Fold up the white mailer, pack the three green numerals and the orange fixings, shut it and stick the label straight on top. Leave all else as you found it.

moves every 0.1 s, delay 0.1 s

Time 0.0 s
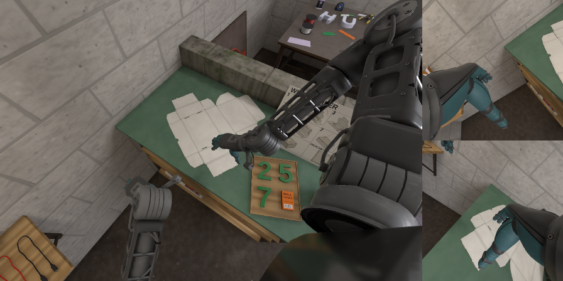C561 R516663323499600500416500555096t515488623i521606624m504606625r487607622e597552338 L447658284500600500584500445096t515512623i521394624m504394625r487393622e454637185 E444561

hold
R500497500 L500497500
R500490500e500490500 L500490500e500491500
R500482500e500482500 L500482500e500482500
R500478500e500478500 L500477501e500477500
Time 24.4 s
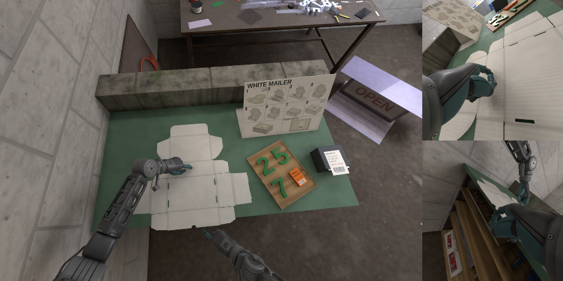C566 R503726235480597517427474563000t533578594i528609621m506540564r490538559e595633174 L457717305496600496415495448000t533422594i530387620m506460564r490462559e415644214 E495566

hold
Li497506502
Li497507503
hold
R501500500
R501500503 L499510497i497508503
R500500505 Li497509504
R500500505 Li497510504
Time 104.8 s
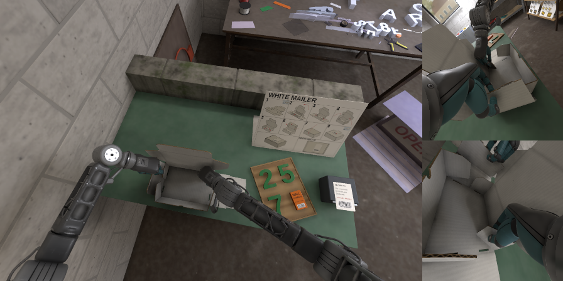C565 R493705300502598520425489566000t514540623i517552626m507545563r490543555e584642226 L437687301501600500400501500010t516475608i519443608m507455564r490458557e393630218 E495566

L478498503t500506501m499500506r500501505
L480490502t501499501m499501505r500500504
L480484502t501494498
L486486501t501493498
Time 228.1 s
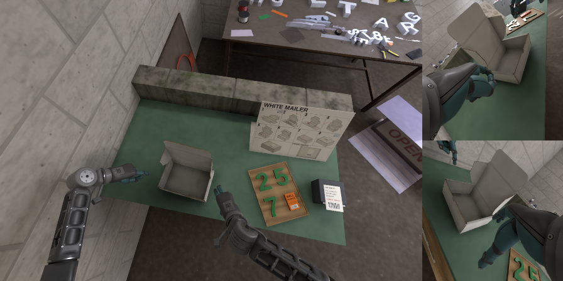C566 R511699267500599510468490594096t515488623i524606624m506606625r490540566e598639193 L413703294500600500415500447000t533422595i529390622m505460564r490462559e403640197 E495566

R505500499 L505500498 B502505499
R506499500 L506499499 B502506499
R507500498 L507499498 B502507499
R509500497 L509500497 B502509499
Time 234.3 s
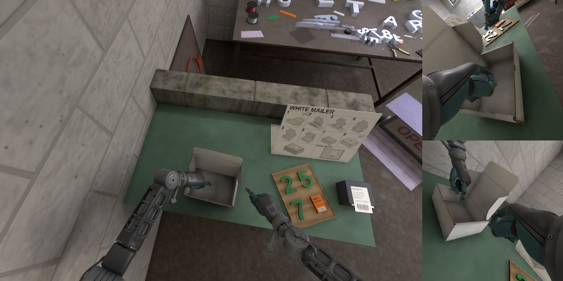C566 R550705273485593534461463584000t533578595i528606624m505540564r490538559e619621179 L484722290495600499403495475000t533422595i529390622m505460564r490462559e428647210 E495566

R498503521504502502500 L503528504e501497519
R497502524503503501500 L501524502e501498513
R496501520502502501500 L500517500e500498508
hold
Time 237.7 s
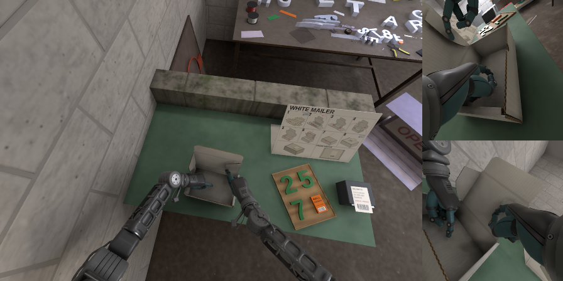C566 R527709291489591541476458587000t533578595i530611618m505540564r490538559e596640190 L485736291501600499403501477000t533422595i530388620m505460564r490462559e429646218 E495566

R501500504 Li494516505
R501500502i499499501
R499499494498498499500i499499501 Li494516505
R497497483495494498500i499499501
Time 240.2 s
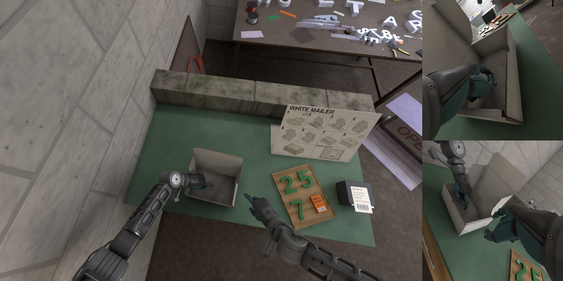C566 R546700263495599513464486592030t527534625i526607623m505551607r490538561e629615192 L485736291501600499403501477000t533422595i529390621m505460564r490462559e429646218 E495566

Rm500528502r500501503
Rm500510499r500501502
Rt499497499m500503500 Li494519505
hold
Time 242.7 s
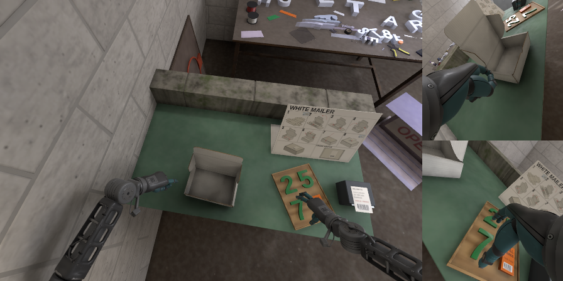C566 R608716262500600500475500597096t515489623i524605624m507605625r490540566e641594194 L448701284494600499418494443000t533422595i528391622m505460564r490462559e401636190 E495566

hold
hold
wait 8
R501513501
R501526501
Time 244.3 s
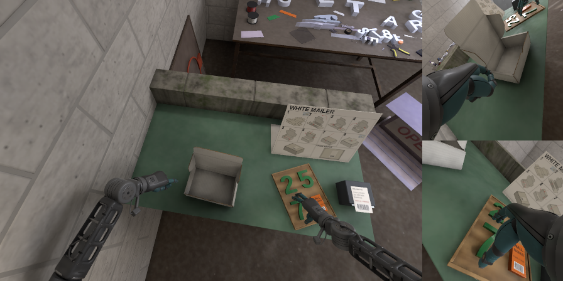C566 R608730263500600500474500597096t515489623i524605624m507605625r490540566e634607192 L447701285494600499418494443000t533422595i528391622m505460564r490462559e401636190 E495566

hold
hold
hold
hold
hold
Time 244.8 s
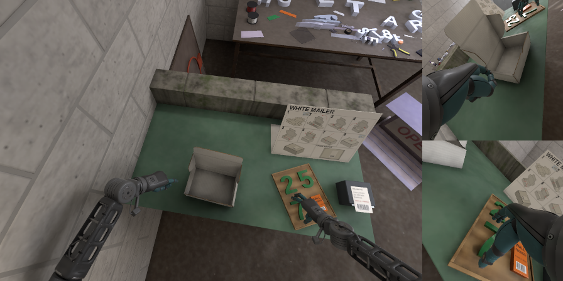C566 R608730263500600500475500597096t515489623i524605624m507605625r490540566e634607192 L448701285494600499418494443000t533422595i528391622m505460564r490462559e401636190 E495566

R500501500
R500503500
R500505500
R499505500
R499505500
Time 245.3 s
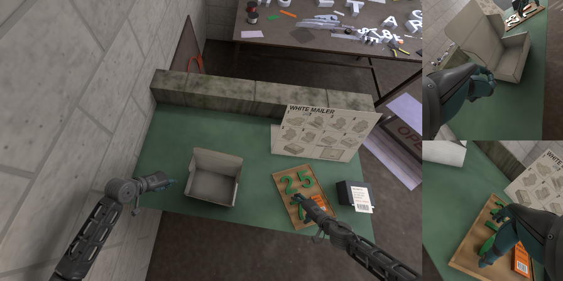C566 R608731263500600500475500597096t515489623i524605624m507605625r490540566e633609192 L448701285494600499418494443000t533422595i528391622m505460564r490462559e401636190 E495566

R500505500
R501506500
R500506500
R500505500
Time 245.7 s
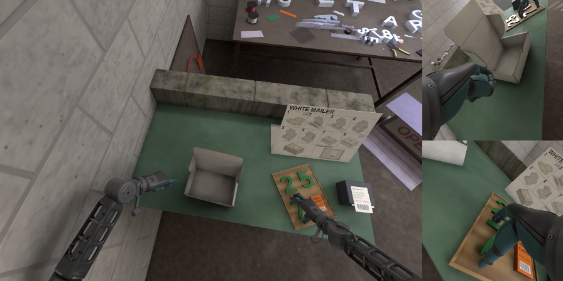C566 R608733263500600500474500597096t515489623i524605624m507605625r490540566e632611192 L448701285494600499418494443000t533422595i528391622m505460564r490462559e401636190 E495566

R500500499
hold
hold
hold
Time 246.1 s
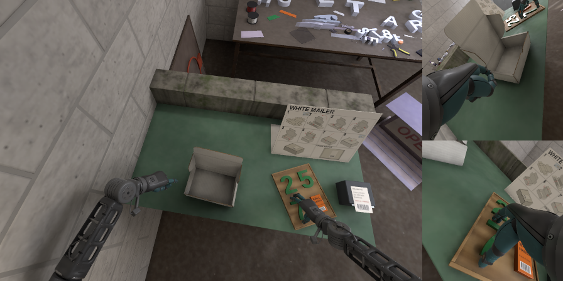C566 R608733263500600501474499597096t515489623i524605624m507605625r490540566e632611191 L448701285494600499418494443000t533422595i528391622m505460564r490462559e401636190 E495566

hold
Rm499501500
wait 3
R500500499t500509501i500491501m500495500
hold
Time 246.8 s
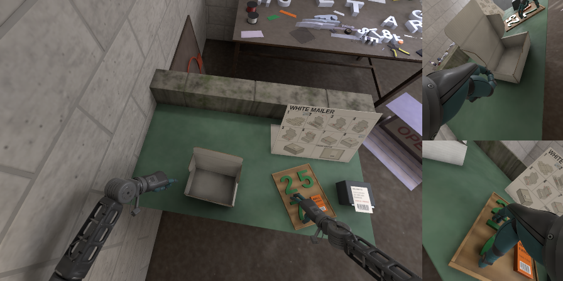C566 R608733263500600500474500597096t515492624i524602625m506605625r490540566e632611191 L448701285494600499418494443000t533422595i528391622m505460564r490462559e401636190 E495566

Rt500508501i500493501m500494501
Rt500501500i500499500m500494500
hold
Rm500495500
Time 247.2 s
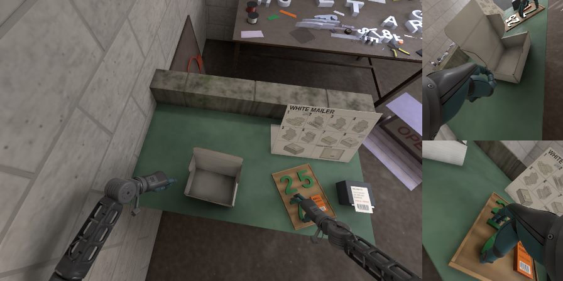C566 R608733263500600500475500597088t515496624i524598625m506599625r490540566e632611191 L448701285494600499418494443000t533422595i528391622m505460564r490462559e401636190 E495566

Rt500507501i499497500m500499500
Rt500513502i499494501m500497501r500501498
Rt500518502i499492502m500494501r500500497
Ri500491501m500493500r500500497
Ri500490501m500492500r500500497
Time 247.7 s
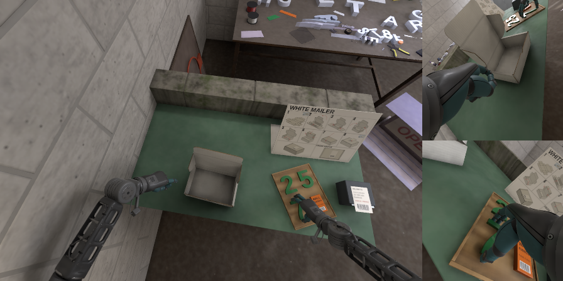C566 R608733262500600500475500597085t515498625i524598625m506598625r490540564e632611191 L448701285494600499418494443000t533422595i528391622m505460564r490462559e401636190 E495566

Rr500500497
Ri499491501r500500497
hold
Rr500501497
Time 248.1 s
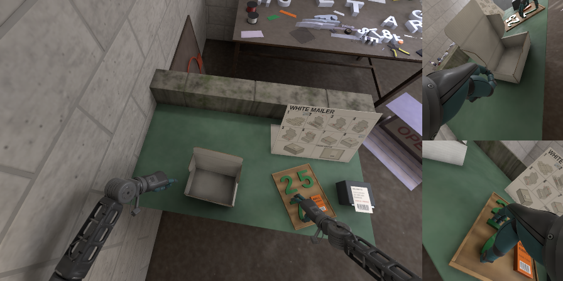C566 R608733262500600500475500597085t514497624i524597625m506598625r490540560e632611191 L448701285494600499418494443000t533422595i528391622m505460564r490462559e401636190 E495566

R500497500
R498486500
R495475500r500501498
R486471500499498501500
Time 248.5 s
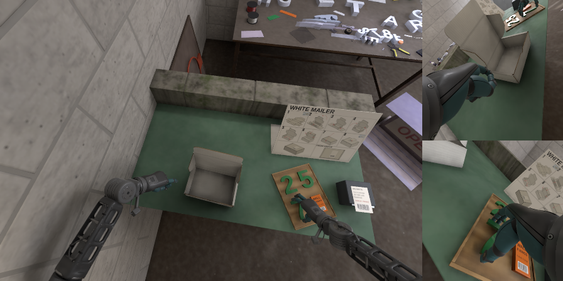C566 R607727262500600500475500597085t514497624i524597625m506598625r490542557e636605192 L448701285494600499418494443000t533422595i528391622m505460564r490462559e401636190 E495566

R475473500499497501500
R463476501500497500500
R456479500500497500500
R452482500500496500500
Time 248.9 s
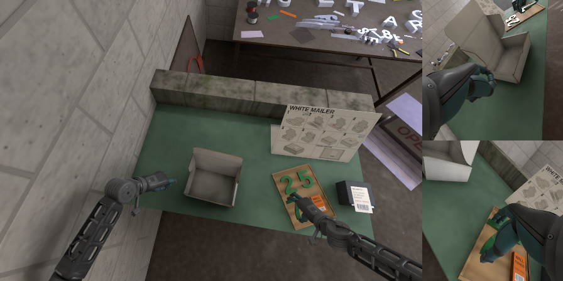C566 R593717262500600500471500596085t514497624i524597625m506597625r490542556e640598199 L448701284494600499418494443000t533422595i528391622m505460564r490462559e401636190 E495566

R451484501500496500500
R449486500500496501500e496512510
R448489500500496501500e492519507
R447492501500497500500e487526503
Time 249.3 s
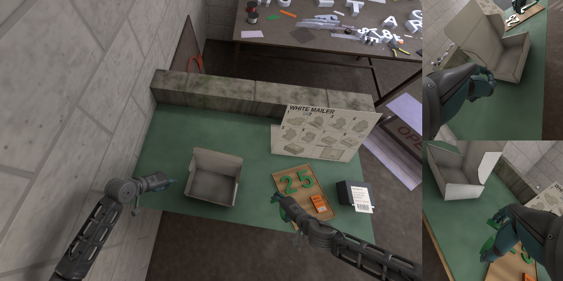C566 R572711263500600500465500594085t514497624i524597625m506597625r490542556e639603203 L448701285494600499418494443000t533422595i528391622m505460564r490462559e401636190 E495566

R446494501500497500500e483530501
R447494500500497500500
R448494501500497501500
R448495503500497501500
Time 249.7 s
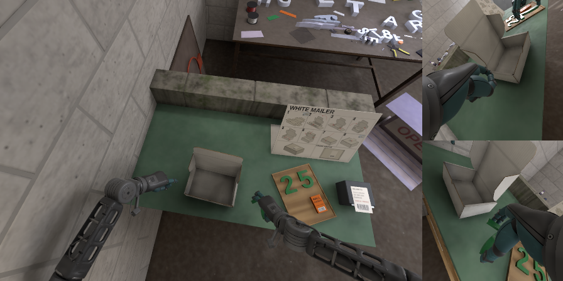C566 R550709263500600500461500592085t514497624i524597625m506597625r490542556e631616203 L448701285494600499418494443000t533422595i528391622m505460564r490462559e401636190 E495566

R448496507
R449498511500498500500
R449499515500498500500e464534513
R450499517e462532516
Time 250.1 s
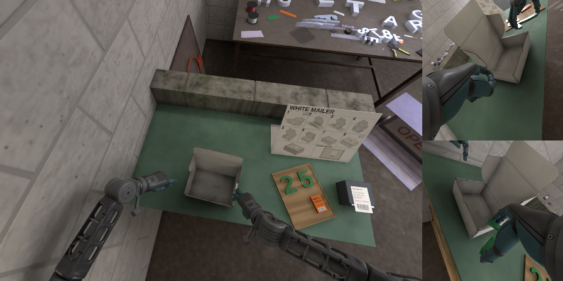C566 R529708267499600499459500591085t514497624i524597625m506597625r490542556e617630205 L448701285494600499418494443000t533422595i528391622m505460564r490462559e401636190 E495566

R450500519500499500500e460529516
R451500519500498500500e458526517
R452500521e458522518
R458502523e460517520
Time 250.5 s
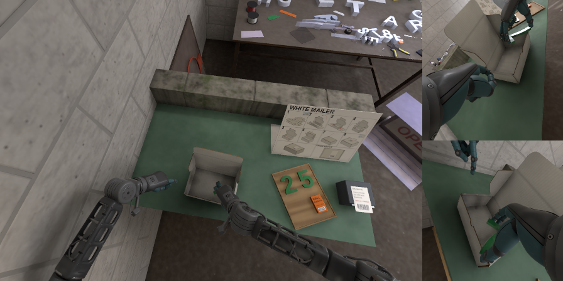C566 R511707274500600499457501590085t514497624i524597625m506597625r490542556e604639211 L448701285494600499418494443000t533422595i528391622m505460564r490462559e401636190 E495566

R464503527
R472506532
R479510534
R487516529
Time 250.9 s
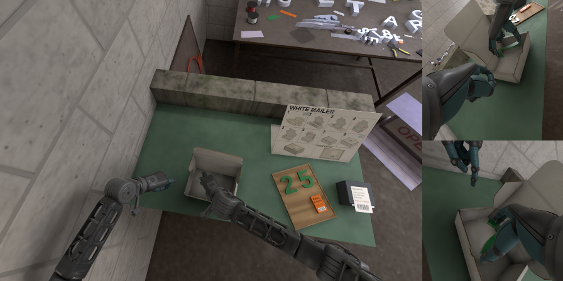C566 R496710288500600499457501590085t514497624i524597625m506597625r490542556e586646222 L448701285494600499418494443000t533422595i528391622m505460564r490462559e401636190 E495566

R492523521501499500500
R496531511
R498536505
R500538501
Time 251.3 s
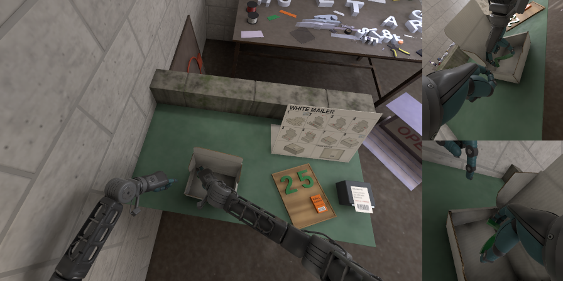C566 R493722293500600500456500590085t514497624i524597625m506597625r490542556e579646226 L448701285494600499418494443000t533422595i528391622m505460564r490462559e401636190 E495566

R501535500
R501521500
R500507500
R500500500
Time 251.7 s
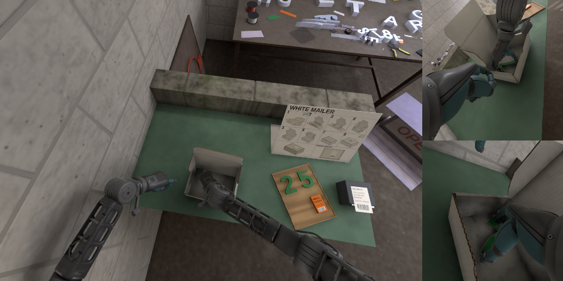C566 R493732293500600500456500590085t514497624i524597625m506597625r490542556e575647226 L448701285494600499418494443000t533422595i528391622m505460564r490462559e401636190 E495566

hold
hold
hold
R500501500e501499504
R500503500
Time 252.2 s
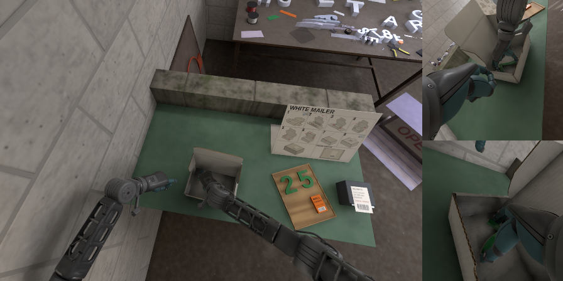C566 R493732293500600500456500590085t514497624i524597625m506597625r490542556e575647226 L448701285494600499418494443000t533422595i528391622m505460564r490462559e401636190 E495566

R501505501t501516501i501491501m499493500r499501500
R500506500
R500505500
R500500499
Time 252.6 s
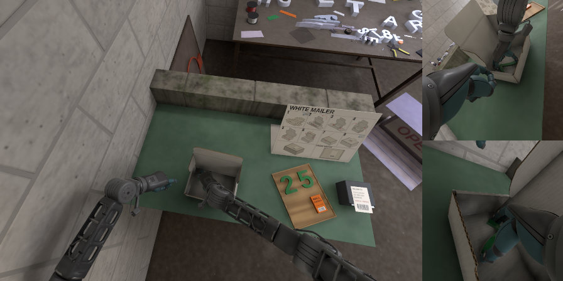C566 R493733294500600500456499590085t514496624i525596625m506596625r489543556e574647227 L448701285494600499418494443000t533422595i528391622m505460564r490462559e401636190 E495566

R501499499
hold
hold
hold
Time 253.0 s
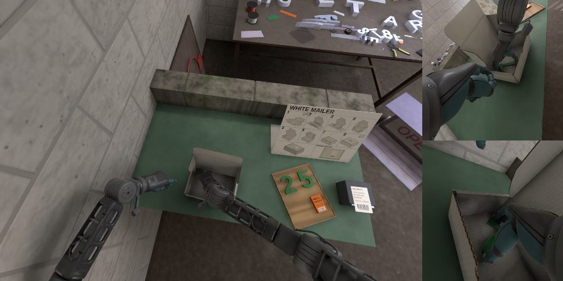C566 R493733294500600500456500590085t514497624i525596625m506597625r489543556e575647227 L448701285494600499418494443000t533422595i528391622m505460564r490462559e401636190 E495566

hold
R500499500t501509501i500496501m500497500
R500497500t500501500i500499500m500499500
R500492500t500498500i500502500m500502500
R500486499t500496500i500504500m500504500
R500475499t500494499i500505500m500507500r500499502
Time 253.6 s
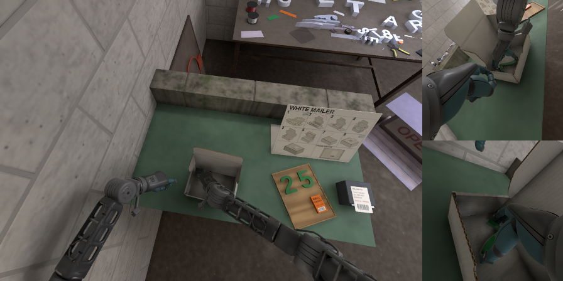C566 R493731294500600500456500590089t515494624i525598625m506599625r489543556e576647226 L448701285494600499418494443000t533422595i528391622m505460564r490462559e401636190 E495566

R500465498t500496500i499504500m500504500r500499505
R502460493r501499505
R506461484r501499505
R513469473499501500500t501501500r500499505e526496484
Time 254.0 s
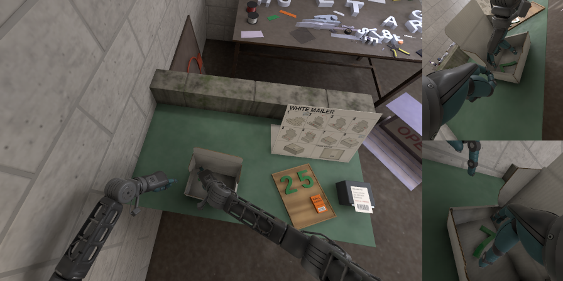C566 R494718292500600500456500590096t514490623i524604625m506604625r490542560e581646225 L448701285494600499418494443000t533422595i528391622m505460564r490462559e401636190 E495566

R520479465r500499504e530494479
R529488464500502500500
R537493467500504500500
R545497474500505499500
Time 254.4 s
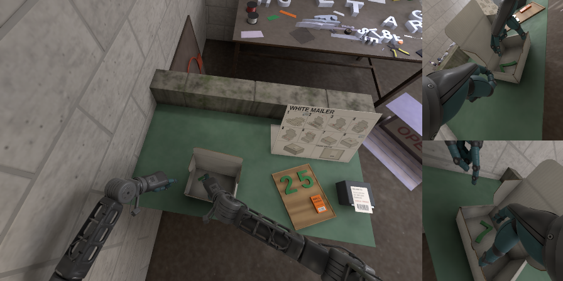C566 R504708278499600500458500591096t515491623i524603625m506603625r490541565e597643213 L448701284494600499418494443000t533422595i528391622m505460564r490462559e401636190 E495566

R549499478500506499500
R551500480500507500500
R552500481500507500500e539474482
R552501486499505500500
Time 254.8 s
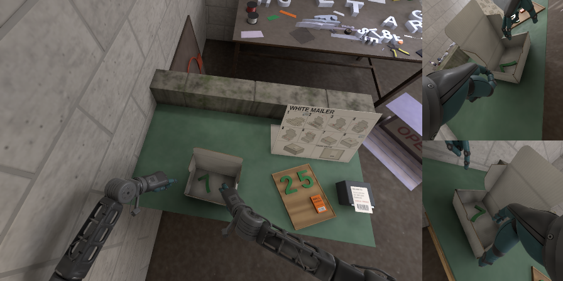C566 R524708269500600500467500594096t515491623i524603625m506603625r490541566e613633203 L448701284494600499418494443000t533422595i528391622m505460564r490462559e401637190 E495566

R551502493
R550504503500497499500
R549506513500492499500
R549508522500489500500
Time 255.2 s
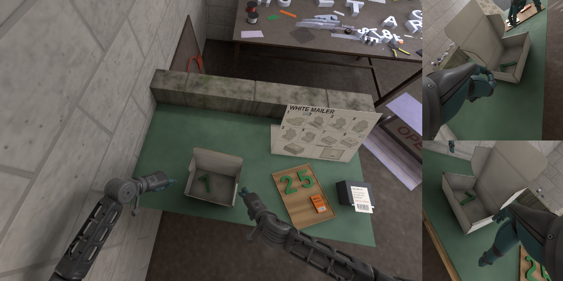C566 R545709267500600500466500594096t515491623i524603625m506603625r490541566e628620204 L448701284494600499418494443000t533422595i528391622m505460564r490462559e401636190 E495566

R548508526500487500500
R548508527500486500500
R548508528499486500500
R549508527499486500500
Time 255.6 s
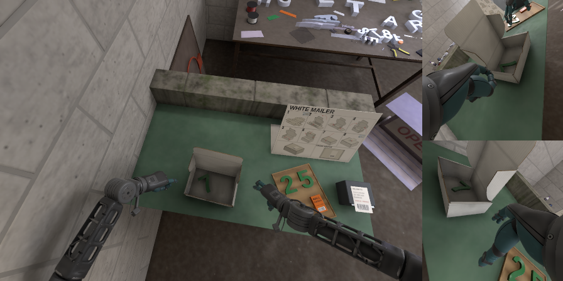C566 R565712277500600500449500586096t515491623i524603625m506603625r490541566e637607216 L448701285494600499418494443000t533422595i528391622m505460564r490462559e401636190 E495566

R547507526500487500500
R538505521500490500500
R526504515500493500500
R519503511500495500500
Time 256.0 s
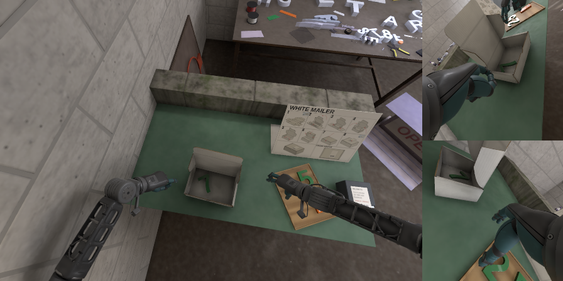C566 R582715287500600500435500576096t515491623i524603625m506603625r490541566e640598227 L448701285494600499418494443000t533422595i528391622m505460564r490462559e401636190 E495566

R518503509500495500500
R519503511500495500500
R521504512500494500500
R523504512499494500500
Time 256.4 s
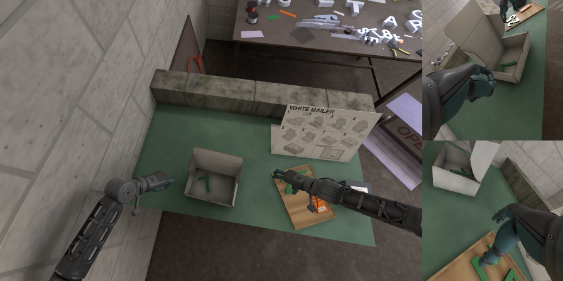C566 R589716292500600500429500571096t515491623i524603625m506603625r490541566e639593238 L448701285494600499418494443000t533422595i528391622m505460564r490462559e401636190 E495566

R524504513499493500500e493491524
R524504512499493500500e493495519
R515504506
R506501504
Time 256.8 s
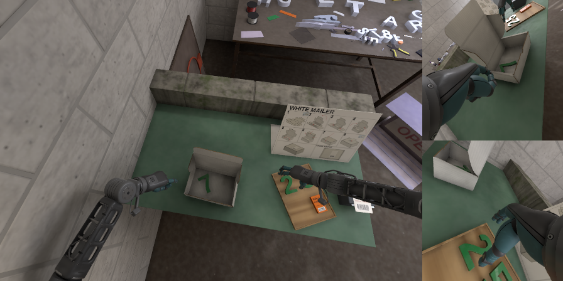C566 R599718297500600500423500564096t515491623i524603625m506603625r490541566e636590246 L448701284494600499418494443000t533422595i528391622m505460564r490462559e401637190 E495566

hold
hold
R498512500t500506501i500495500m500495500
R497525500501499500500t500514501i500487500m500487500
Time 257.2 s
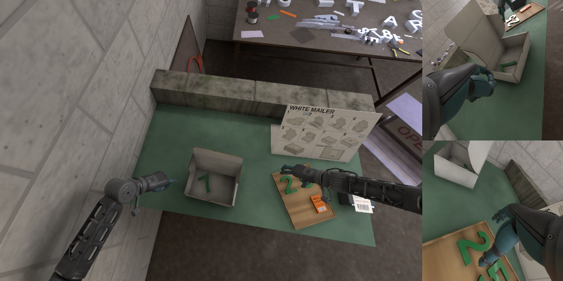C566 R599718298500600499423500564096t515491623i524603625m506603625r490541566e636591247 L448701285494600499418494443000t533422595i528391622m505460564r490462559e401636190 E495566

R495533500i500487500m500487500
R497530501t500503500i500499500m500499500
R498518501t500509500i500497500m500496500r500500499
R499507500500500499500t500504500m500498500r500500501
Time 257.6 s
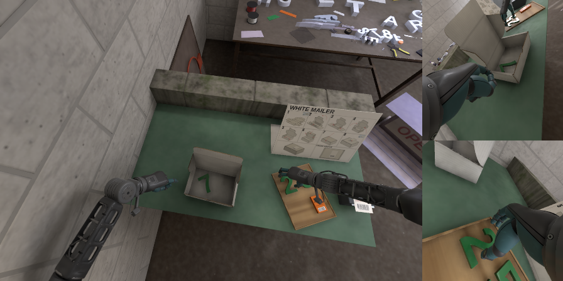C566 R598730298500600500422500563075t515502625i524592625m506593625r490541566e630602248 L448701285494600499418494443000t533422595i528391622m505460564r490462559e401636190 E495566

Rt500509500i500493500m500494500r500500499
Rt500497500i500499500m500499500r500500501
hold
hold
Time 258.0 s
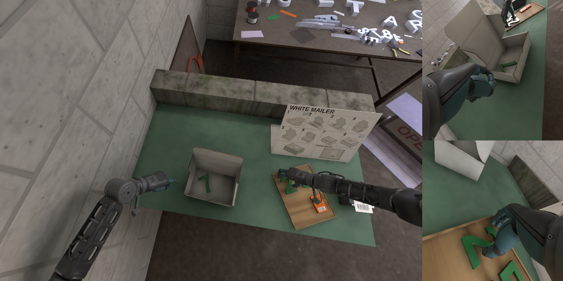C566 R598731297500600500422500563065t515508625i524587625m506588625r490541566e630602248 L448701285494600499418494443000t533422595i528391622m505460564r490462559e401636190 E495566

R501501501
R501503501
R500505500
R499505500
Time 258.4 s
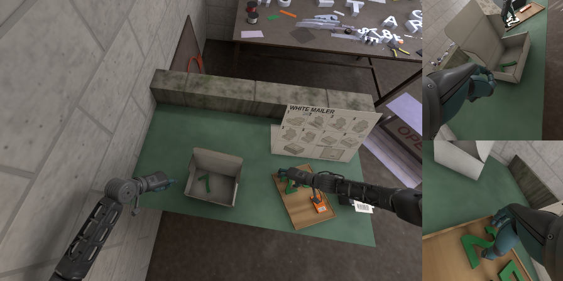C566 R598732298500600500422500563069t515505625i524588625m506589625r490541566e629603249 L448701285494600499418494443000t533422595i528391622m505460564r490462559e401636190 E495566

R500505500
R500505500
R500499499
Ri500501500m500501501
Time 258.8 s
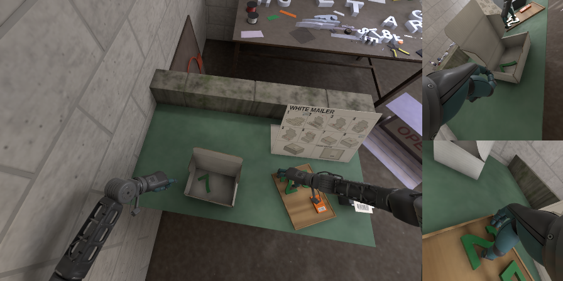C566 R598733298500600500422499563068t515505625i524588625m506588625r490541566e629603249 L448701285494600499418494443000t533422595i528391622m505460564r490462559e401636190 E495566

hold
R500501500
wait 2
Rt500504500i500494500m500495500
hold
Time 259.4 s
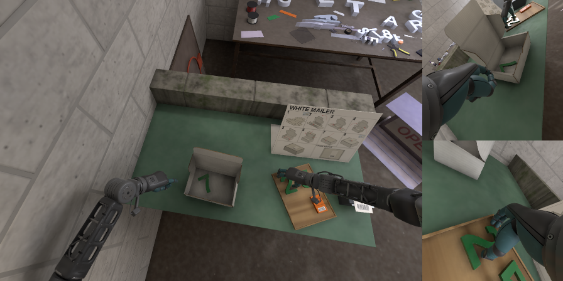C566 R598733298500600500422500563069t515505625i524588625m506589625r490541566e629603249 L448701285494600499418494443000t533422595i528391622m505460564r490462559e401636190 E495566

R501500499t500504500i500494500m500495500
Rt500504500i500495500m500495500
Ri500495500m500495500
Rt500504500i500495500m500495500
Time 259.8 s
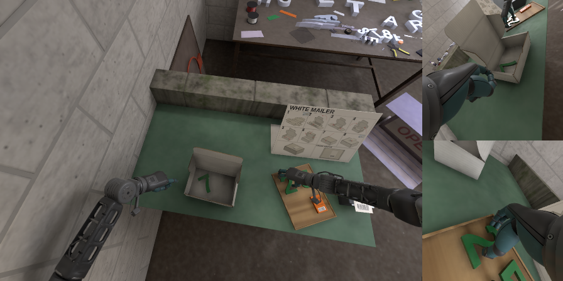C566 R598733298500600500422500563058t515509625i524581625m506583625r490541566e629603249 L448701285494600499418494443000t533422595i528391622m505460564r490462559e401636190 E495566

Rt500499500i499500500m500495500
Ri500501500m500495500
Rt500504500i500498500m500499500
Rt500511499i500495500m500498499r500500498
Rt500517498i499492499m500495498r500500497
